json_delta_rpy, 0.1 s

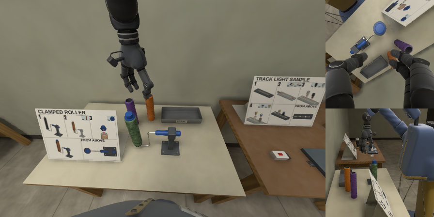R 500 171 1125, 1 0 -100, 56 83 0, 61, tips 0 -45 176, 15 38 178, -15 38 178. Camera 137 11 1387, 71 11 -69, 16 -99 0

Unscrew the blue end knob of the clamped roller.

{"arm": {"position": {"x": -18.5, "y": 11.6, "z": -5.3}, "rotation": {"roll": 0.0, "pitch": -0.1, "yaw": -2.2}, "grip": 0.34, "thumb": {"thumb_x": 0.0, "thumb_y": 9.4, "thumb_z": -2.3}, "index": {"index_x": 0.0, "index_y": -6.5, "index_z": -1.3}, "middle": {"middle_x": 0.0, "middle_y": -6.5, "middle_z": -1.3}}}
